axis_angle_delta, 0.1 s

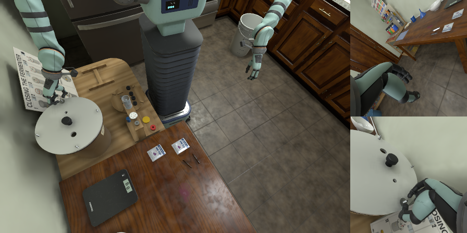R 257 -638 232, 0 0 -100, 61 -80 0, 10, tips 14 23 90, 15 54 91, 5 38 54. L 411 287 223, 0 0 -100, -97 26 0, 32, tips 13 -17 104, 17 -61 105, 3 -62 105. Base. Camera 780 -352 868, -38 23 -90, 38 92 7

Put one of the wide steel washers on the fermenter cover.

right position: -1.0 0.4 2.3; rotation: -0.88 -0.42 0.21 0.1; gripper: 1.7; thumb: -0.1 -0.6 0.0; index: -0.1 0.7 0.0; middle: 0.0 -0.1 0.3
left position: 0.0 0.0 0.0; rotation: -0.91 -0.41 -0.10 0.1; gripper: 3.3; thumb: 0.0 0.0 -0.1; index: 0.0 0.0 0.0; middle: 0.0 0.0 0.0
base: 0.0 0.0 0.0
